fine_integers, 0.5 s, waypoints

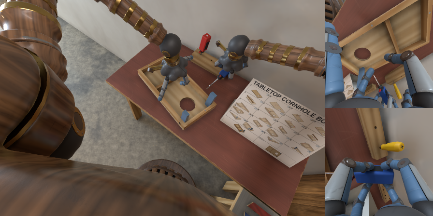R 814 -81 177, 47 -11 -88, 21 -95 23, 48, tips 0 -33 175, 28 -7 174, -9 34 176, -39 4 178. L 594 168 192, 23 -7 -97, 24 97 -1, 50, tips 0 35 179, 142 0 161, 0 -35 179, -145 0 159. Base. Camera 96 26 876, 40 18 -90, 41 -91 0
81394,-8136,17744,28537,3942,6899,4777,0,-3328,17479,2783,-738,17366,-928,3409,17579,-3938,448,17837,59449,16826,19223,3485,28765,-551,5025,0,3497,17868,14200,26,16113,7,-3488,17922,-14455,-6,15895,0,0,0

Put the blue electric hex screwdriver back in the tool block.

82331,-2397,23314,25531,4774,10612,3279,0,-1317,16466,339,395,15875,-373,414,15988,-525,-925,16032,59421,21703,19135,2168,28931,-353,5005,0,3491,17871,14636,26,15690,7,-3470,17925,-14639,-7,15776,-14,12,0
